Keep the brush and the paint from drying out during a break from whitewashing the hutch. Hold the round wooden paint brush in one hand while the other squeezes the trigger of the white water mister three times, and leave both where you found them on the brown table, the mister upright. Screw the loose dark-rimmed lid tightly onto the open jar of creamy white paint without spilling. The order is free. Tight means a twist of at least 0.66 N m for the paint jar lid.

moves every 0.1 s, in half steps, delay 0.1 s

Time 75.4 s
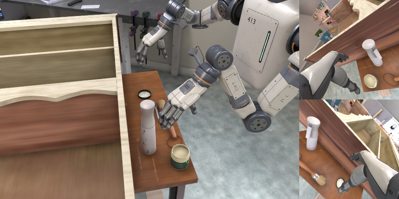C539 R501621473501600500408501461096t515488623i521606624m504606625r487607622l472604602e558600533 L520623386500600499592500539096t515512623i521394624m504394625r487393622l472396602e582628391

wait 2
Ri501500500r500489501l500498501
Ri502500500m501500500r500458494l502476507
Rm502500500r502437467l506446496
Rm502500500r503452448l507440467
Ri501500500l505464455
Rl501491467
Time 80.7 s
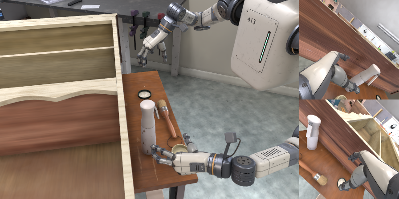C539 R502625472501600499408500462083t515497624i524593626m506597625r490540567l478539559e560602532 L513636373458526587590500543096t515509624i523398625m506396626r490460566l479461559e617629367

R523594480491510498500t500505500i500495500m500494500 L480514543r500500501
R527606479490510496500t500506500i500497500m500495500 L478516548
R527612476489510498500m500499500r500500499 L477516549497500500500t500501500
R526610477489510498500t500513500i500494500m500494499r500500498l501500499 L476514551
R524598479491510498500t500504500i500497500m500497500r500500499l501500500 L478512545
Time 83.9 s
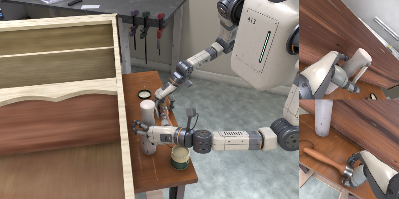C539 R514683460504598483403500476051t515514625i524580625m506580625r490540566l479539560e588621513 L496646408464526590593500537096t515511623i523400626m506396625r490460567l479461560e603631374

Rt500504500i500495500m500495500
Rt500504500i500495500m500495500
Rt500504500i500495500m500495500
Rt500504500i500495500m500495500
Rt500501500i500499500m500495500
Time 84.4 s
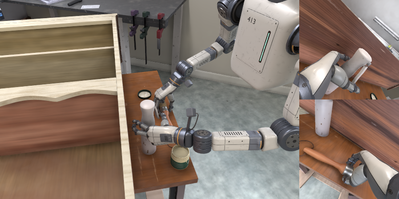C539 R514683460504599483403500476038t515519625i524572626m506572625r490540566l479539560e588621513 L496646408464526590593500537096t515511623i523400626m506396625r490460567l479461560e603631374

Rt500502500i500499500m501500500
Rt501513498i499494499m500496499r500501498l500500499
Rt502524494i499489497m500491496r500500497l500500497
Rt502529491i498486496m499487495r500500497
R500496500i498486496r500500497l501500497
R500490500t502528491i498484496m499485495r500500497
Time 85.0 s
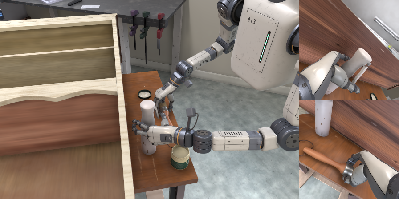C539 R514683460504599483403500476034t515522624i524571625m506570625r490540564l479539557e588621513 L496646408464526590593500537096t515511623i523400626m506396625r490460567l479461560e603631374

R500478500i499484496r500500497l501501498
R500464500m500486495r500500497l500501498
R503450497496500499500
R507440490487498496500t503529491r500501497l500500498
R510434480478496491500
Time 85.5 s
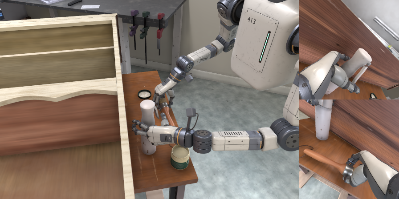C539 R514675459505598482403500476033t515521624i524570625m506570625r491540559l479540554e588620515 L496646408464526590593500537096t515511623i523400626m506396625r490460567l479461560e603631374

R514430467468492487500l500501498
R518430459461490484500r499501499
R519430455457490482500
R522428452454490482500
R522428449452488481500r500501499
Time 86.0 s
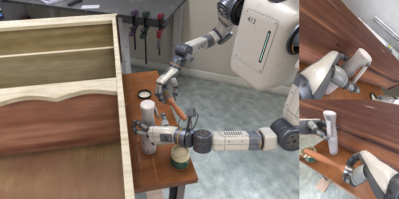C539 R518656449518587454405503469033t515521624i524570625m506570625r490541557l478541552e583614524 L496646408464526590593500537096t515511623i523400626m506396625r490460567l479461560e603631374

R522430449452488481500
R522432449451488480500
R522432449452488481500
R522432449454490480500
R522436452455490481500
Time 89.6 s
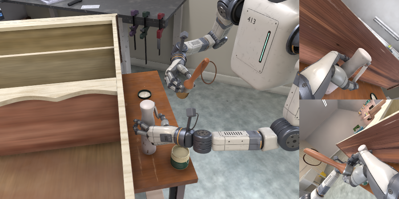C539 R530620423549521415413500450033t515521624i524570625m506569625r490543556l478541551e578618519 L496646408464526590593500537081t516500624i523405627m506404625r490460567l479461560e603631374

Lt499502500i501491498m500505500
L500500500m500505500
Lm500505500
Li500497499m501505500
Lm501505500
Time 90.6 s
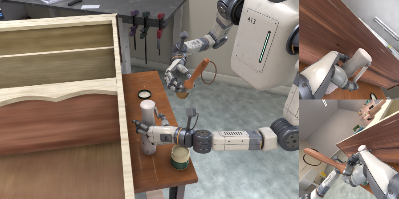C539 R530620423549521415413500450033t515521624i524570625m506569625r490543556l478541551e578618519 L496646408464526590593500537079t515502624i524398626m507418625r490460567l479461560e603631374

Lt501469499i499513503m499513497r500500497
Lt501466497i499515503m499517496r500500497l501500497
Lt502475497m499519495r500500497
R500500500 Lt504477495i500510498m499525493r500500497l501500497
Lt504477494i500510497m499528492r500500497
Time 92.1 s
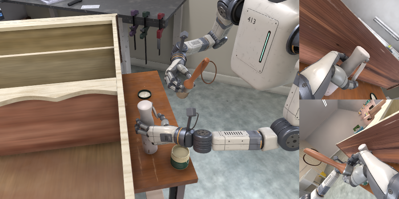C539 R530620423549521415413500450033t515521624i524570625m506569625r490543556l478541551e578618519 L496646408464526590593500537074t516498624i523408626m506409625r491460562l479461556e603631374

Lt499505500i501499500m500497500r500500503
Lt500501500m500503501r500500502l500500501
Lt500498500i500502500r500500502l500500501
Lt501497500m500502500
Lt501497500
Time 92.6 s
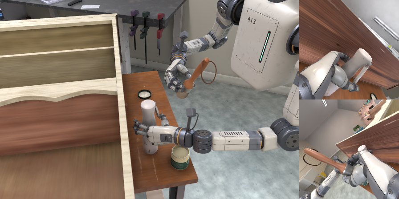C539 R530620423549521415413500450033t515521624i524570625m506569625r490543556l478541551e578618519 L496646408464526590593500537086t514505624i524405625m506404626r490460566l478461559e603631374

hold
Li500506500m500505500
hold
Li500506500m500505500
Li500506500m500505500
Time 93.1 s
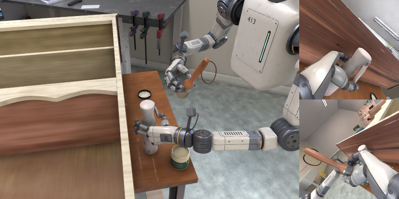C539 R530620423549521415413500450033t515521624i524570625m506569625r490543556l478541551e578618519 L496646408464526590593500537079t515503624i524410625m506409625r490460566l478461559e603631374

Li500506500m500505500
Li500505500m500505500
Li500505500m500505500
Li500505500m500505500
Li500505500m500505500
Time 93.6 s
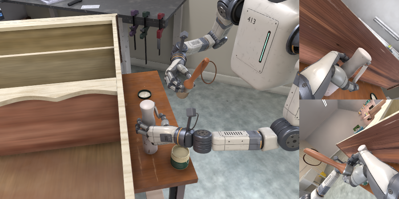C539 R530620423549521415413500450033t515521624i524570625m506569625r490543556l478541551e578618519 L496646408464526590593500537071t515503624i524419625m506417625r490460566l478461559e603631374

Li500505500m500505500
Li500505500m500505500
Li500505500m500499500
Lt500488502i500502500m500503499
Lt501474501i499508499m500509498r500500497l501500498
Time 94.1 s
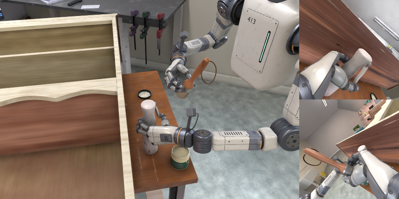C539 R530620423549521415413500450033t515521624i524570625m506569625r490543556l478541551e578618519 L496646408464526590593500537068t515505624i524424625m506420626r490460566l478461559e603631374

Lt502463499i498514497m500515496
Lt503467497i498516496m500516495r500500497l501500497
Lt505471495i498519495m499519494r500500497
Lt506472495i499519495m499519494r500500497l501500498
Lm499518495r500500497l500500498
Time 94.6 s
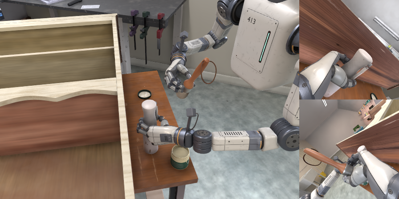C539 R530620423549521415413500450033t515521624i524570625m506569625r490543556l478541551e578618519 L496646408464526590593500537049t513491625i523429625m506426624r490460562l479461556e603631374

Lt505470495i498516496r500500497l500500498
Lt504469495i498515496m500515496l500500498
Lt503478498i499510498m500510497
Lt501494500i500503499m500503499r500500501l500500501
Lt500502500i500499500m500499500
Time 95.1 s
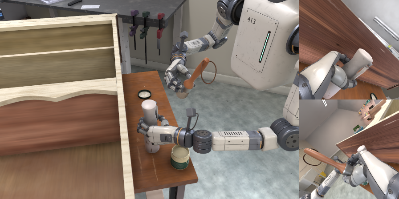C539 R530620423549521415413500450033t515521624i524570625m506569625r490543556l478541551e578618519 L496646408464526590593500537050t514493624i524430625m506427625r490460559l479460553e603631374

Lt500503500i500497500m500497500
Lt500501500i500495500m500495500r500500501
Lt500509500i500477500m500480500r500500502l500500502
Lt500510500i500474499m500478499l500500503
Li499483498m500486499r500500502
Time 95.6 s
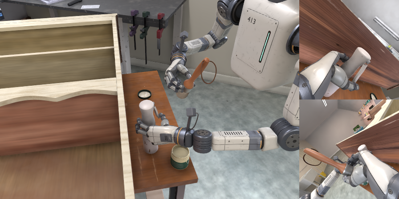C539 R530620423549521415413500450033t515521624i524570625m506569625r490543556l478541551e578618519 L496646408464526590593500537081t515506624i524411626m506410626r490460561l478461555e603631374

Lt501500500i500498500m500498500r500500502
Lt500497501i500504501m500503501r500500502l500500502
Lt500497501r500500502
Lt500497501r500500502
Lt500497501l501500501
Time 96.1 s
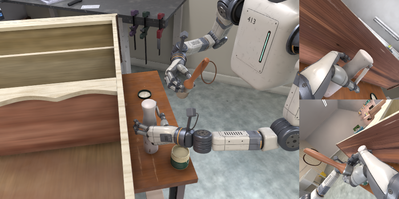C539 R530620423549521415413500450033t515521624i524570625m506569625r490543556l478541551e578618519 L496646408464526590593500537090t515509624i524404626m506404625r490460564l478461559e603631374

Lm500501500r500500502
Lt500501500i500504500m500505500
hold
Li500504500m500505500
Li500504500m500505500
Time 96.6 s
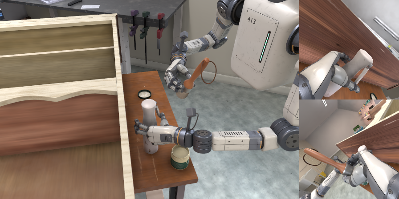C539 R530620423549521415413500450033t515521624i524570625m506569625r490543556l478541551e578618519 L496646408464526590593500537086t515509624i524408626m506409625r491460566l479461559e603631374

Li500504500m500505500
Li500504500m500505500
Li500504500m500505500
Li500505500m500505500
Li500505500m500505500
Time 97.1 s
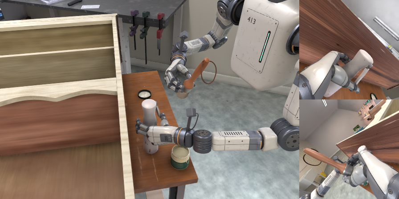C539 R530620423549521415413500450033t515521624i524570625m506569625r490543556l478541551e578618519 L496646408464526590593500537079t515510624i524415626m506417626r491460566l479461559e603631374

Li500505500m500505500
Li500505500m500505500
Li500505500m500505500
Li500505500m500505500
Li500505500m500505500
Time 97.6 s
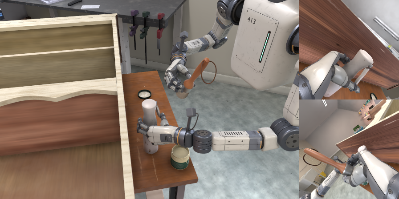C539 R530620423549521415413500450033t515521624i524570625m506569625r490543556l478541551e578618519 L496646408464526590593500537071t515510624i524423626m506424626r491460566l479461559e603631374

Li500505500m500500499
Li500505500
Li500505500m500499500
Li500503500
Lt500484504i499506499m500506499r500499498l500500499
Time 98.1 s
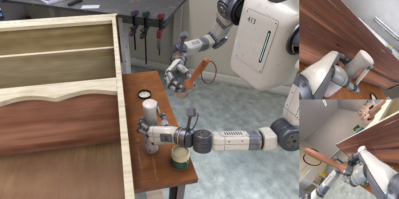C539 R530620423549521415413500450033t515521624i524570625m506569625r490543556l478541551e578618519 L496646408464526590593500537069t515511623i524429626m506425625r491460566l479461559e603631374

Lt501470504i499511497m500512496r500500497l500500497
Lt501462502i498516495m500515495
Lt503469501i498516495r500500497l501500497
Lt504474499i498516495m499513496r500500497
Lr500500497l500500498
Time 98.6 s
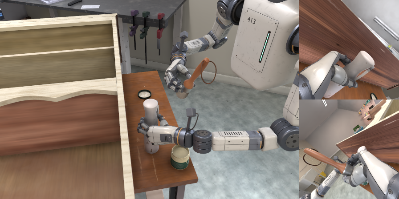C539 R530620423549521415413500450033t515521624i524570625m506569625r490543556l478541551e578618519 L496646408464526590593500537050t513497626i523433625m506430624r491460562l479460556e603631374

Lr499500497l500500498
Lt505473500i498514496l500500498
Lt505474500i498513496m500510497r500500498
Lt502487501i499506499m500505499r500500499
Lt499500500i501500500m500499500r500500501l500500501
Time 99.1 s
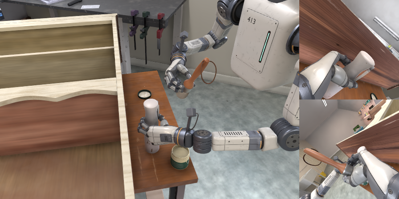C539 R530620423549521415413500450033t515521624i524570625m506569625r490543556l478541551e578618519 L496646408464526590593500537050t513498626i523435625m506431624r490460559l479460553e603631374

Lt500502500i500498500m500498500
Lt500502500i500497499m500497499
Lt500502500i500482500m500482500r500500502l500500502
Lt500502499i501460498m500465500l501501503
Lt500503499i500465497m500467499r500500502l501501504
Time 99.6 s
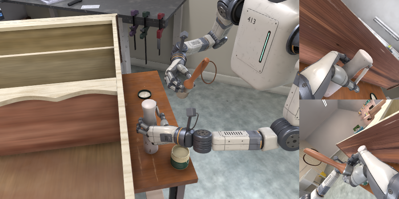C539 R530620423549521415413500450033t515521624i524570625m506569625r490543556l478541551e578618519 L496646408464526590593500537076t514508624i524419626m506416625r490461561l478460555e603631374

Lt501504499i499485498m500486499r500500502
Lt502504499i499501501m501500500r500500502
Lt501502499r500500502l500500501
Lt499500500m500502501
Lt499499500r500499502l500500501
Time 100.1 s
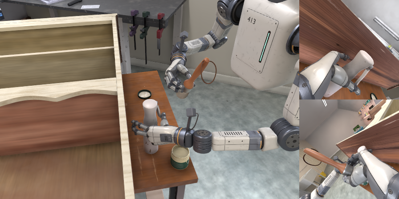C539 R530620423549521415413500450033t515521624i524570625m506569625r490543556l478541551e578618519 L496646408464526590593500537096t516514622i523396625m507395625r490461564l479461559e603631374

hold
hold
R497506506504500501500 L501498496t500498501
R494516513512502505500 L505496488
R488532525522506509500 L510494477
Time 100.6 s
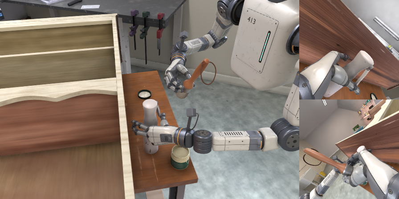C539 R529621424548523416413500450033t515521624i524570625m506569625r490543556l478541551e577618520 L496645408464526590593500537096t515511623i523396625m506396625r490460566l479461560e603631374

R486544533530508511500e503478524 L514490467
R482554543538508515500e503474527 L515488460
R480562549543510518500e501472528 L516488455
R478566551546510518500e502478521 L518488457
R478564548546510518500 L514490464
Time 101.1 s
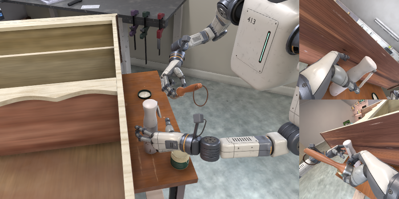C539 R525636435537556426409504458033t516521624i524570625m506569625r490543556l478541551e578612527 L500643398464526590593500537096t515511623i523396625m506396625r490460566l479461560e606630369

R477566549548512519500 L510492474
R478566548546512520500 L506494484
R480566546545510519500
R478568548546510518500
R480566546543510518500
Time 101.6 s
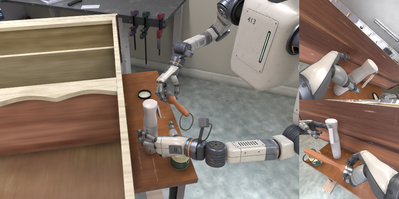C539 R518658451517589458405504470033t516521624i524570625m506569625r490543556l478541551e582613525 L502641393464526590593500537096t515511623i523396625m506396625r490460566l479461560e609629366

R481566542542510516500
R485562532533508514500
R488558522523504510500
R494550513513502506500
R499542504
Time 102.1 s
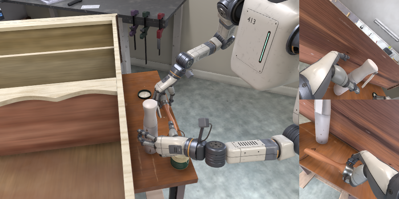C539 R514674459505598482403501476033t516521624i524570625m506569625r490543556l478541551e586618518 L502641393465526590593500537096t515511623i523396625m506396625r490460566l479461560e609629366

R500532500
R500526500
R500518500
R500512500
R499508499
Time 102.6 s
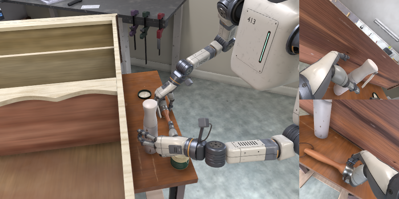C539 R514681460504599483403500476033t516521624i524570625m506569625r490543556l478541551e587620515 L502641393465526590593500537096t515511623i523396625m506396625r490460566l479461560e609629366

R499504501
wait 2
R500500500t502529492m499486495
hold
Rt501522494i499488497m500489496
Rt501508499i500496499m500496499
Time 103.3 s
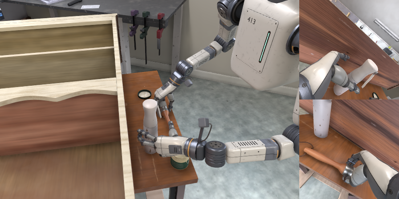C539 R514682460504598483403500476033t516521624i524570625m506569625r490543556l478541551e587620515 L502641393465526590593500537096t515511623i523396625m506396625r490460566l479461560e609629366

Rt500499500i500501500m500501500
Rt500497500i500504500m500503500
Rt500496499i500505500m500505500
Rt500488499i500514500m500515500r500499502l500499502
Rt500491500i500511500m500512500r500498506l500498505
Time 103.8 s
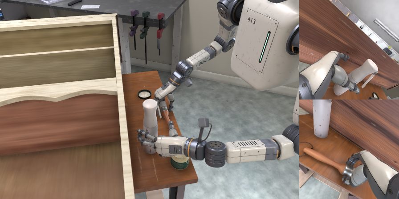C539 R514682460504598483403500476041t515517624i524574625m506573625r490543556l478541551e587621515 L502641393465526590593500537096t515511623i523396625m506396625r490460566l479461560e609629366

Rr500499504l500499504
Rt500499500i500501500
Rt500501500r500500502l500500502
hold
Rr500500502
Rr500500502l501500502
hold
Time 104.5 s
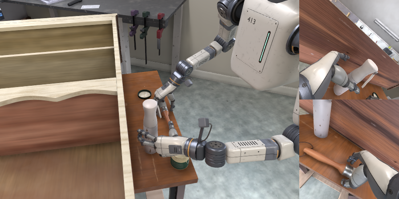C539 R514682460504598483403500476060t515509624i524584625m506585625r490541564l478540558e587621515 L502641393465526590593500537096t515511623i523396625m506396625r490460566l479461560e609629366

Rr500500502
Rt500494500i500506500m500505500
R500494500t500483500i499514500m500516500r500499501
R500486500
R500472500i500509500
R500458500
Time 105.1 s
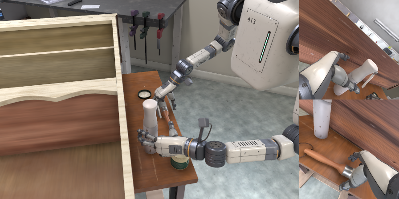C539 R513679460504598483403500476092t515493624i523599626m506600625r490540566l479540559e587620516 L502641393465526590593500537096t515511623i523396625m506396625r490460566l479461560e609629366

R496456507503498500500
R488460519503494500500
R475478539504488501500
R462494557506484503500
R451508572509480505500
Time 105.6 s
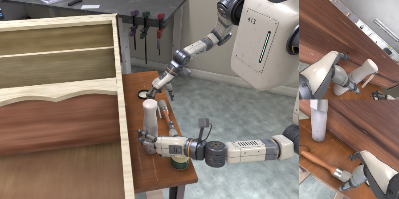C539 R510671466504599486405500469093t515492624i524601626m506600625r490540566l479540559e583615522 L502641393465526590593500537096t515511623i523396625m506396625r490460566l479461560e609629366

R446516581510478504500
R443520584510476504500
R443520584512476505500
R450516576509478505500
R458514564507482504500
